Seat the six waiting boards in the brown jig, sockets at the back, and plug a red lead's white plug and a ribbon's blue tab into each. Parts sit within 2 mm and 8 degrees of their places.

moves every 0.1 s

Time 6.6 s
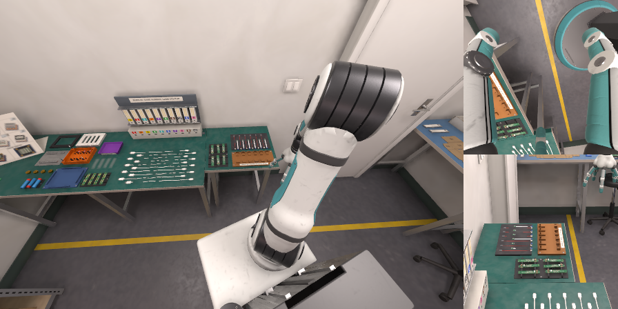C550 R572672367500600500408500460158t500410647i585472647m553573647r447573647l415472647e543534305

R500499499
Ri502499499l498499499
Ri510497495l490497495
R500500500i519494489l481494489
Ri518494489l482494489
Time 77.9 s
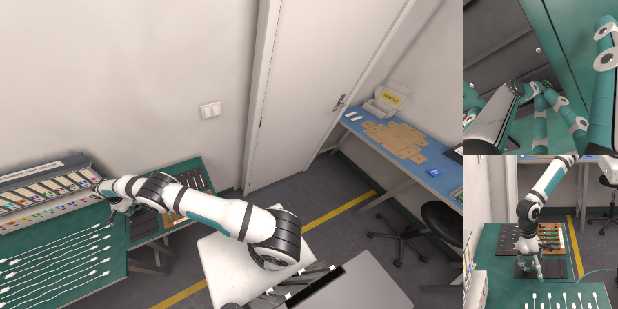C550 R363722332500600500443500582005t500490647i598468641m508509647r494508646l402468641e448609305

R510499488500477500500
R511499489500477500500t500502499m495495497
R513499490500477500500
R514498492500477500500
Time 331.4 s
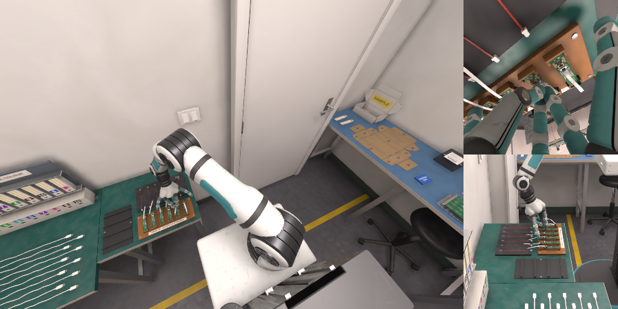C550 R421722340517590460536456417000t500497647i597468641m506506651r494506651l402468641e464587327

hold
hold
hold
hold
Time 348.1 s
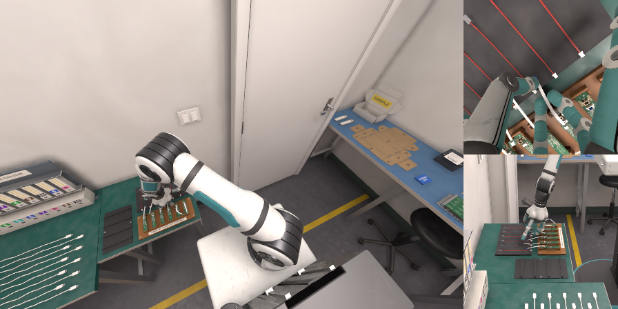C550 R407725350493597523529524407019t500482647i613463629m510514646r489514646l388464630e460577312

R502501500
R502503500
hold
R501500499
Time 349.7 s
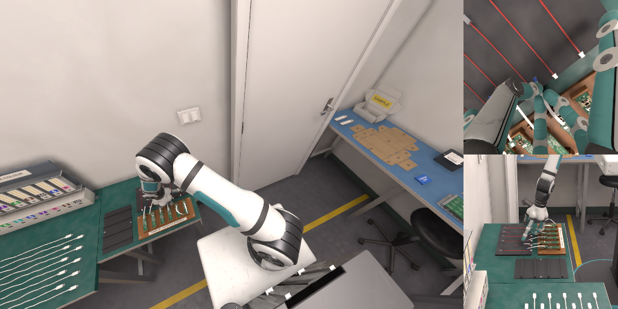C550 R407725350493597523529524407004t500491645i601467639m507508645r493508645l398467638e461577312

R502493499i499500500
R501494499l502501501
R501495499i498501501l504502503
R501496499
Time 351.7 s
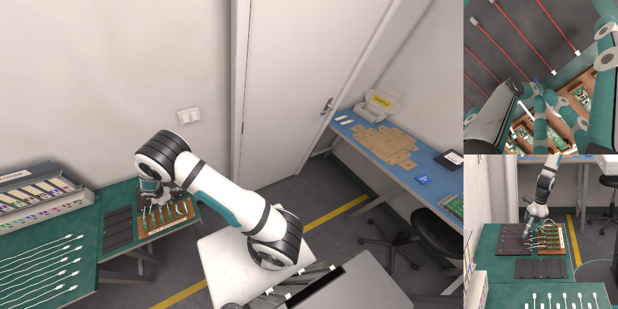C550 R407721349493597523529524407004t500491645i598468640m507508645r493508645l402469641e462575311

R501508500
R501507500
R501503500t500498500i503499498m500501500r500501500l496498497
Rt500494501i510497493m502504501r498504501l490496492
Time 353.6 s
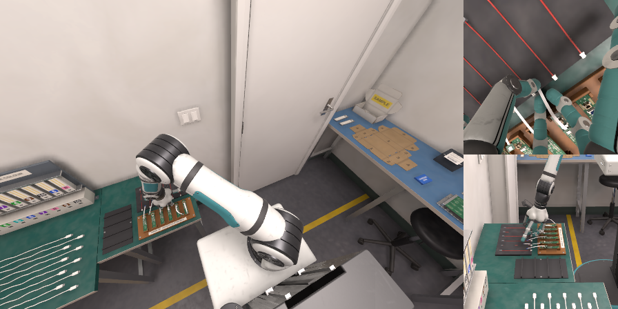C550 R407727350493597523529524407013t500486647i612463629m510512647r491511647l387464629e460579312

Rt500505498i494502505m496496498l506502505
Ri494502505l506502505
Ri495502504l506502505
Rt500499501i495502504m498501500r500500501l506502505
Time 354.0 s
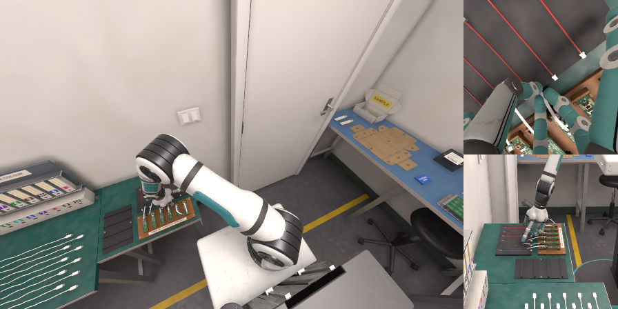C550 R407727350493597523529524407005t500491645i606465635m508508645r493509644l394466635e460579312

Ri495502503
Ri496501503m498501500r501500500l502501501
Rt500501500r501499500
Ri500500501m498500500
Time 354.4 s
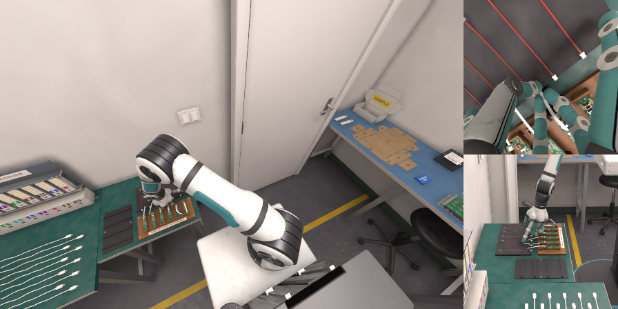C550 R407727350493597523529524407006t500490646i601467638m508508645r493509645l398467638e460579312

R501496500l501500500
R501494501r502499499l501500501
R501494502i501500499r501499500
R500495503500498500500i502499498l499499499
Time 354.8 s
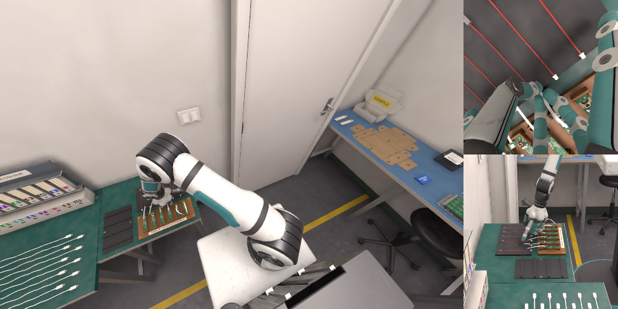C550 R407725350493597523529524407004t500491645i602467638m507508646r493508646l398467638e460578312

R499495503500497500500t500499500r501500500l498499498
R500497503500497500500i502499498m499501500l497499498
Rt500497501i504499497m501503500r499502500l495499496
R501500500t500494501i507498494m503505500r497505500l493498494
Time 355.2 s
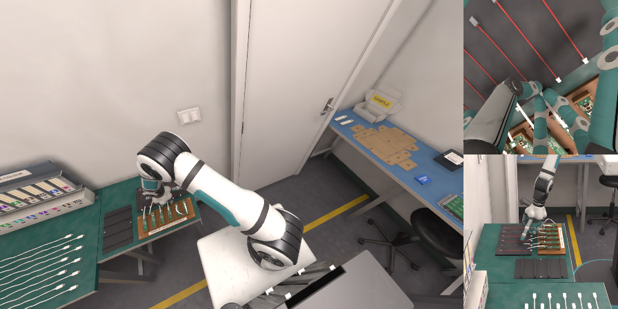C550 R406724351492597523533524409006t500489646i604466636m507509646r493509646l395466636e461577313

Rt500493501i508498493m503506501r497506501l492497493
R501499499i506498495r497505501l495498496
R502495498l497499498
R502492497r499501500l499500499
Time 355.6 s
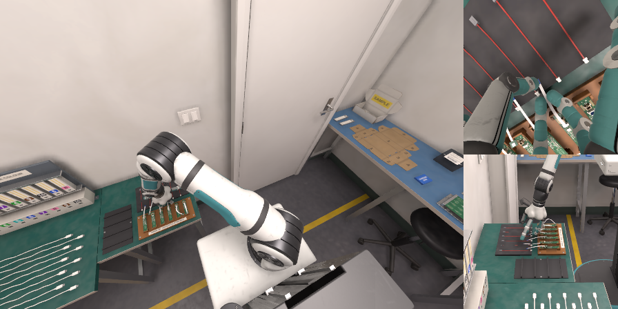C550 R406724351492597523533524409019t500483647i613463629m510514647r490514647l388463630e461577312

R502494497
hold
Rl499500499
hold
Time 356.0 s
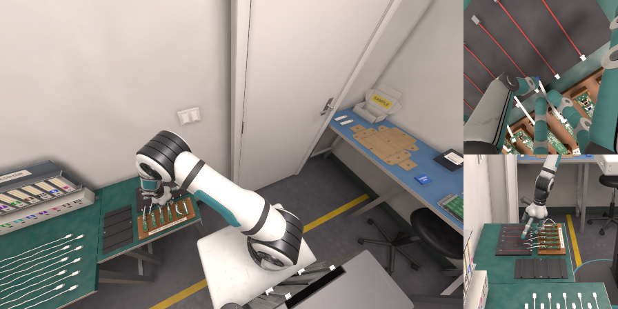C550 R406723350492597523533524409019t500482647i613463629m510514647r489515647l388464629e461576312

R501500500501500501500
R501503499
R502506497502500501500
R502507497502501501500
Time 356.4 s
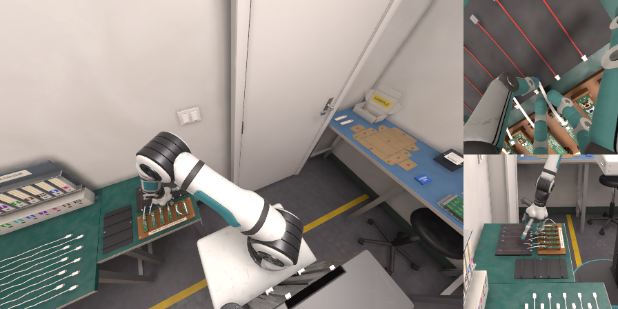C550 R406724350491597524532526409019t500482647i613463629m510514647r489515647l387464629e461577312

R502506498502501501500
hold
hold
R501499499
Rt500502500m498498500r502498500
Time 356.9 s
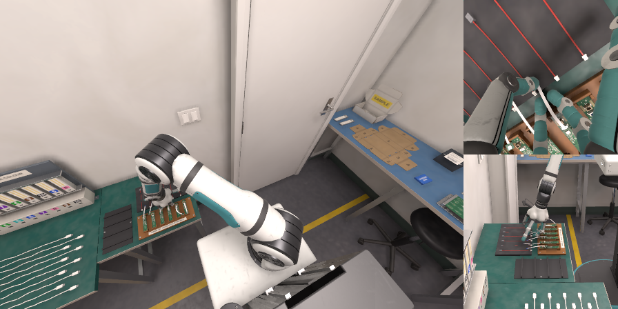C550 R406726350491596526531528409019t500482647i613463629m510514647r489514647l387464629e460578311

Rt500502499m499499499r501499499
Rt500504498i496501503m497497498r503497498l502501502
Rt500504498i494502505m497497498r503497498l504501504
Ri494502505l505501504
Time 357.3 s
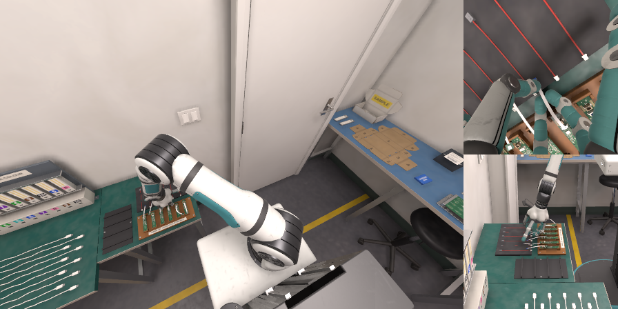C550 R406726350491596526531528409011t500487645i608465633m508511645r492511645l390464631e460578311

Ri494502505l506502505
Ri494502505l506502505
Ri494502504l506502504
Ri495502504l506502504
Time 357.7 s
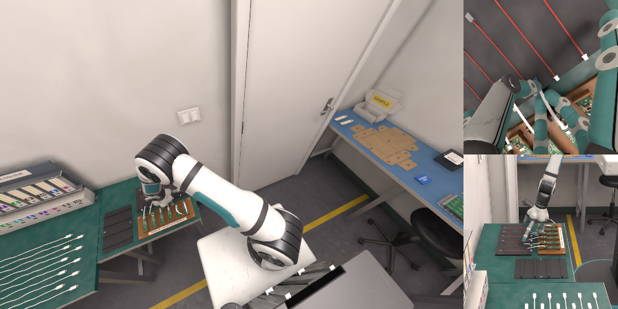C550 R406726350491596526531528409009t500488644i601467638m508510645r493510645l397467637e460578311

Ri496502503l506502504
Ri497501502
Ri499500501l503501502
Ri499500500
hold
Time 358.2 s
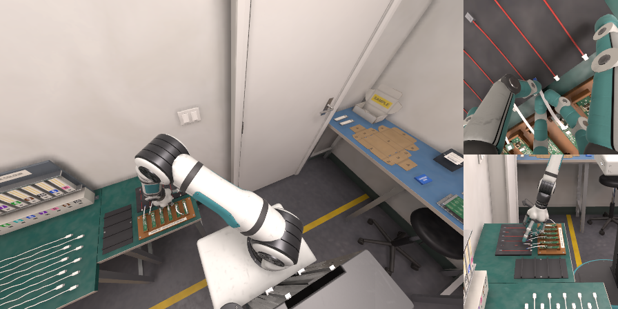C550 R406726350491596526531528409009t500488644i599468640m508510645r493510645l402468640e460578311

Ri500500499
Ri499500500
Ri500500501
Ri500500501
hold
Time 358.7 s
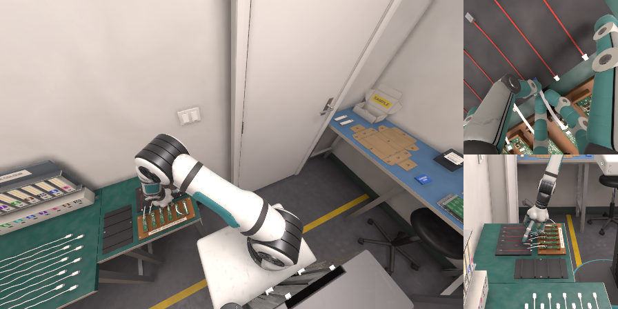C550 R406726350491596526531528409009t500488644i598468641m508510645r493510645l402468640e460578311

Ri501500499
hold
Ri501500499
Ri499500500
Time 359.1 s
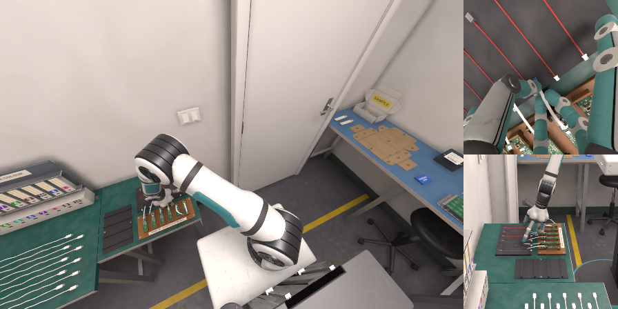C550 R406726350491596526531528409009t500488644i599468640m508510645r493510645l402468640e460578311

hold
hold
hold
hold
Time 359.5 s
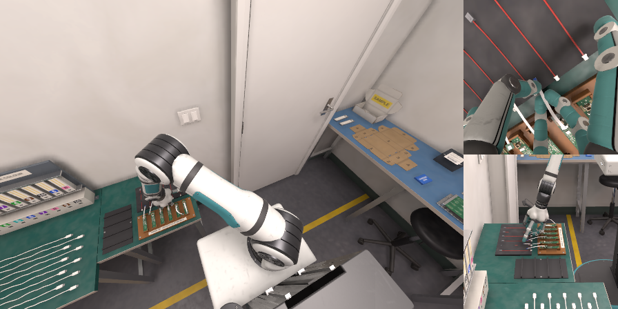C550 R406726350491596526531528409009t500488644i597468640m508510645r493510645l402468640e460578311

hold
hold
hold
hold
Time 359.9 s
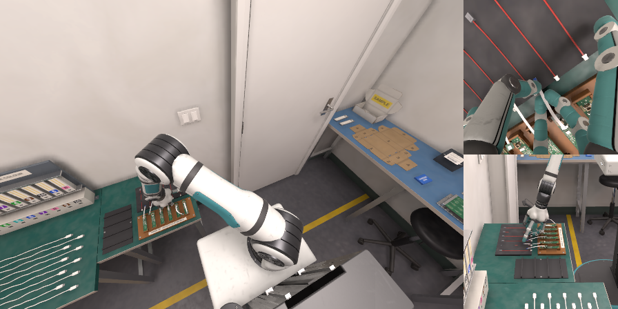C550 R406726350491596526531528409009t500488644i597468640m508510645r493510645l402468640e460578311

hold
hold
hold
hold
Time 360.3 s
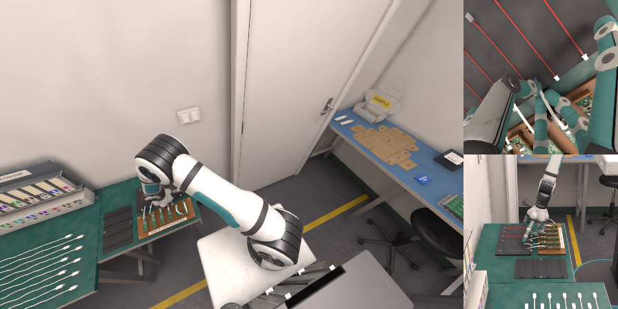C550 R406726350491596526531528409009t500488644i597468640m508510645r493510645l402468640e460578311

hold
hold
hold
hold
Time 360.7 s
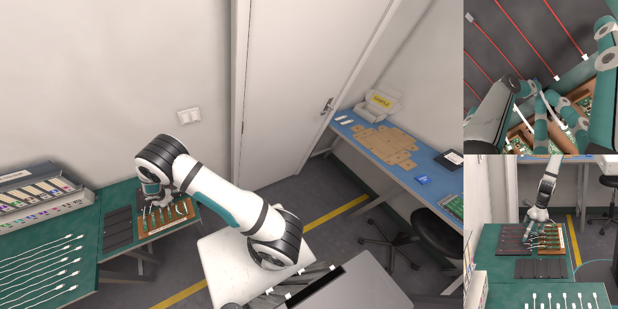C550 R406726350491596526531528409009t500488644i597468640m508510645r493510645l402468640e460578311

hold
hold
hold
hold
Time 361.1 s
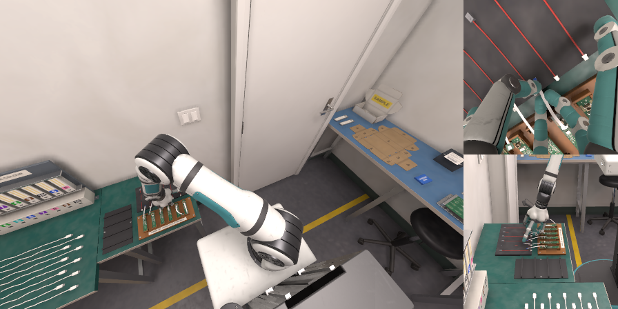C550 R406726350491596526531528409009t500488644i597468640m508510645r493510645l402468640e460578311

hold
hold
hold
hold
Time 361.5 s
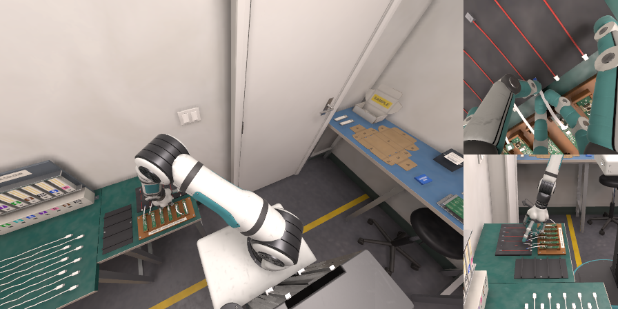C550 R406726350491596526531528409009t500488644i597468640m508510645r493510645l402468640e460578311

hold
hold
hold
R501498500
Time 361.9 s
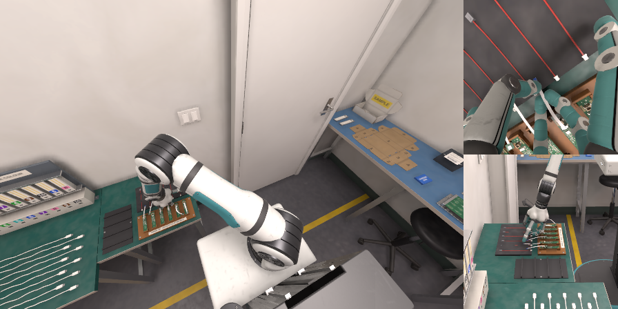C550 R406726350491596526531528409009t500488644i597468640m508510645r493510645l402468640e460578311

R501495500499500500500
R501493500498500499500
R502492499498500499500
R501492499498500500500t500498502i515495489m501501502r499501502l485495489
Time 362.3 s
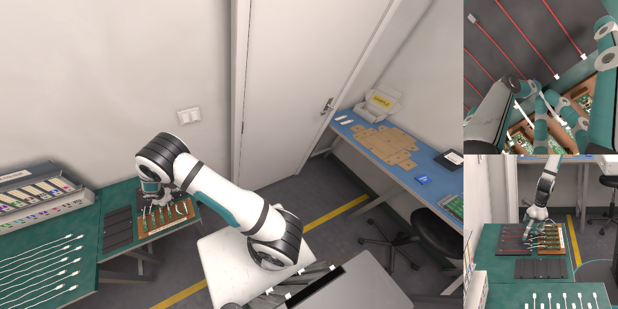C550 R407724350492597524532525409009t500488644i597468640m508510645r493510645l402468640e461577311

R501494500t500501502m499499502r501499502
R501495500r501498501
R502495499t500504500m497496500r503496500
R502495498t500504500m496495500r503496500
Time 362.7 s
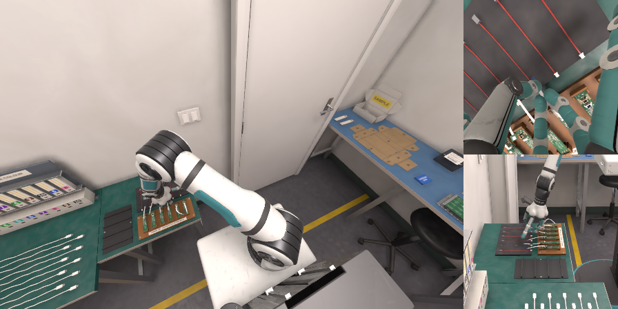C550 R406722350492597523532524408008t500488646i612464630m507510647r493510647l388464630e462575311

R502496498t500504500i501500499m496495500r503496499
R501495499t500504500m495494501r505494502
R501494500t500504500m495494500
R501493500t500505500m494494498r506493498
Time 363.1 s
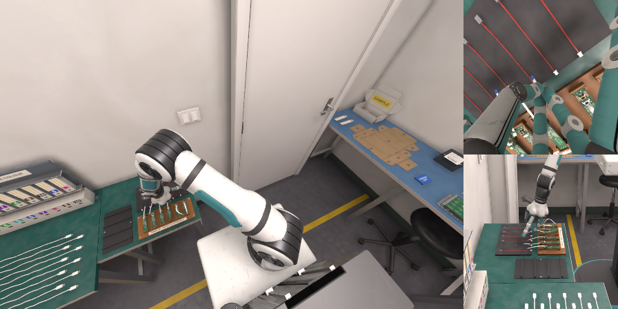C550 R407720349492597523532524408000t500493647i613463629m505506650r494506651l388463630e462574311

R501493499t500506500r506493496
R501494499t500507500m494495497
R502496499t500507496i499500501r506496497
Rt500508494i494502505m492494496r507494496l503501503
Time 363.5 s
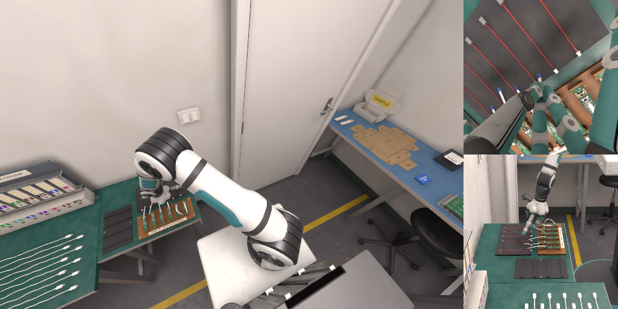C550 R407718349492597523532524408000t500494650i613463629m506504650r495503650l388463630e463572311

R501499500t500509494m492494496l505502505
Ri494502505m492494496l506502505
Rt500509495i494502505l505502504
Ri494502505l504501503
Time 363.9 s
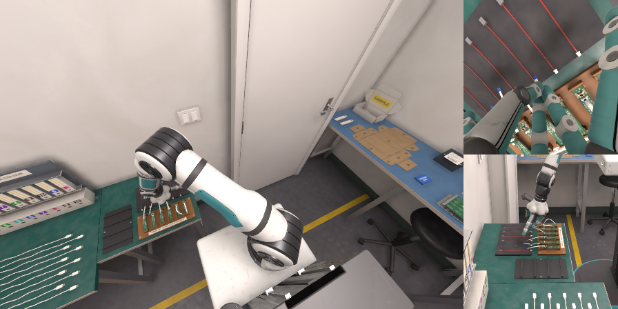C550 R407718349492597523532524408000t500493649i606465635m506503650r495503650l393465635e463572311

Ri494502504l505501503
Rl505501503
Ri497501502l505502503
Ri498501501l504502503
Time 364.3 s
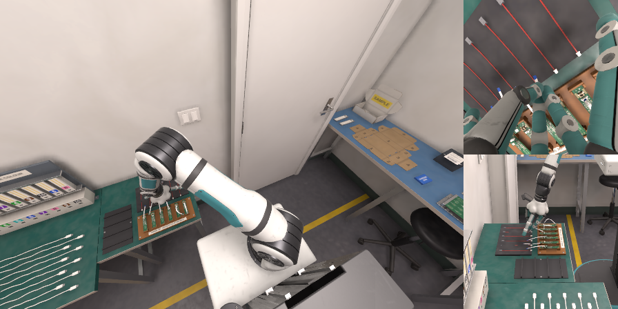C550 R407718349492597523532524408000t500493649i600468639m506503650r495503650l399467638e463572311

Rl503501502
hold
hold
R502497499499500499500
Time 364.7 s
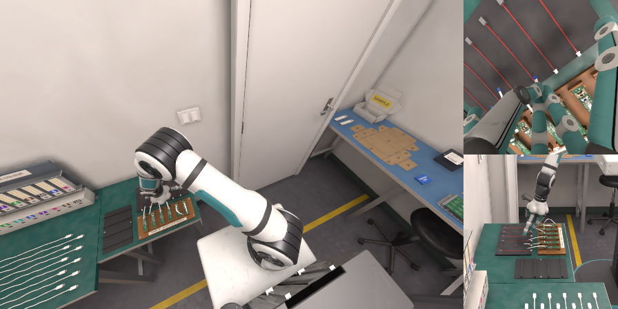C550 R407718349492597523532524408000t500493649i598468640m506503650r495503650l402468641e463572311

R503492497496497497500
R503487496492495495500
R503488496487493492500
R501493497483490490500
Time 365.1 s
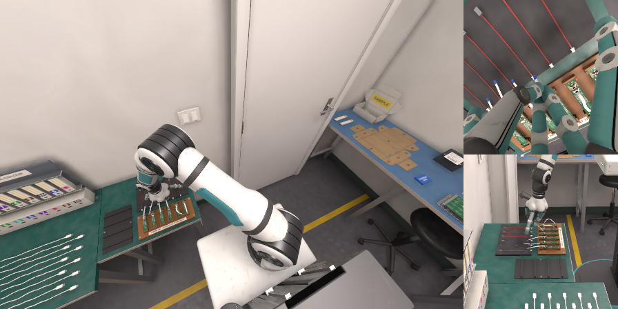C550 R408714348498599511539511409000t500493649i598468640m506503650r495503650l402468641e464571312

R500496498482489489500
R500497498482489488500
R501497497483490487500
R502498497484491486500
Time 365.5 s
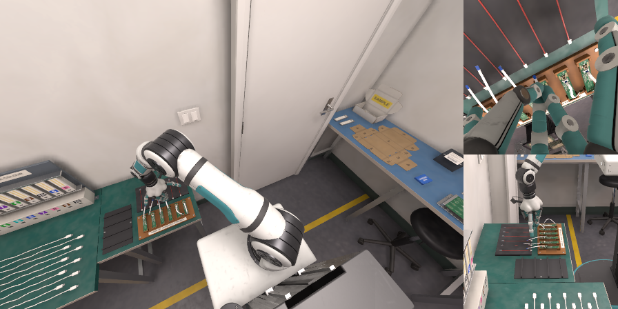C550 R408713346517597485553478418000t500494648i598468640m506503650r495503650l402468641e462582318

R503498496486491486500
R503499494488492487500
R505500491491495491500
R507501489495498495500
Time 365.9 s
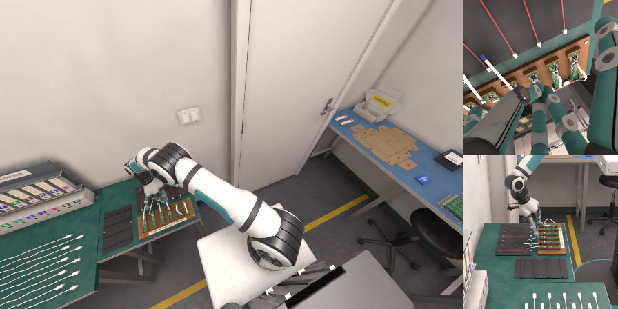C550 R409713344536589472555455429000t500494648i598468640m506503650r495503650l402468641e457596320

R508502488497499498500
R508502488
R505501493
hold
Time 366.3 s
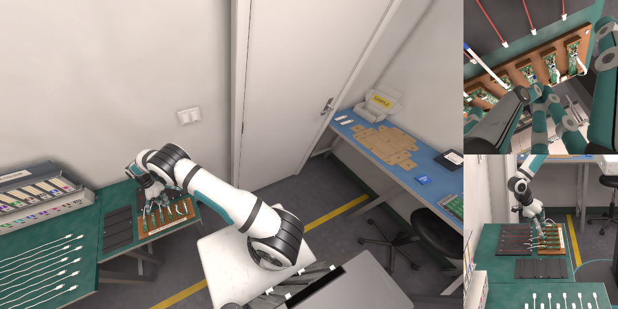C550 R412714339539587469555451432000t500494648i598468640m506503650r495503650l402468641e457595320

hold
hold
hold
R501500498499500501500
